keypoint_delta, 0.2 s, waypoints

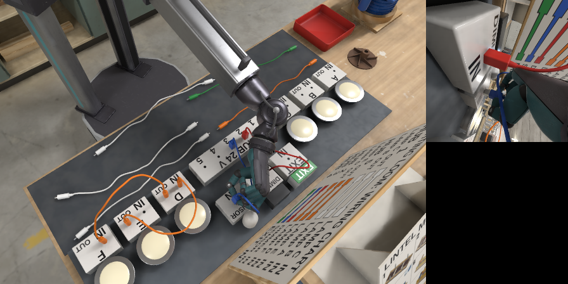R 55 700 229, -78 42 -46, 50 -1 -87, 0, tips 17 35 104, 19 60 104, 7 32 70, -7 29 66, -17 30 61. Base. Camera 769, 1 87 49, 100 -1 0

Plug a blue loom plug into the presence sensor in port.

R499502500499501504503501496t501507496i501491495m500499501r499500497l502501502
